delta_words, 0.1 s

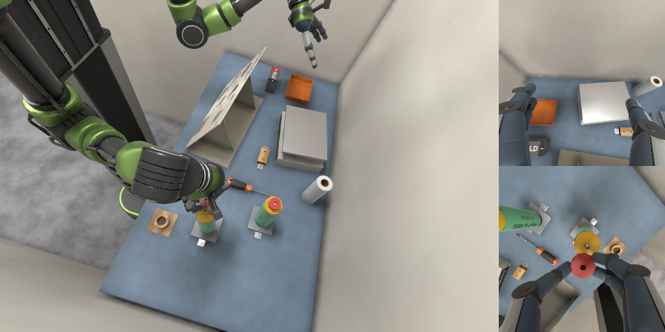R -34 565 186, 0 100 0, -87 0 -48, 26, tips 0 -21 144, 12 22 146, -12 21 146. L 291 455 684, 67 71 -21, -31 1 -95, 126, tips 0 75 145, 12 -74 147, -12 -74 147. Base. Camera 815, 12 88 45, 99 -13 0

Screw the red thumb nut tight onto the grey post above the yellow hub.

R left 1 near 5 tipleft 1 close 15t500513496i500487496m500490497 L right 0 tipaway 0 B500500500
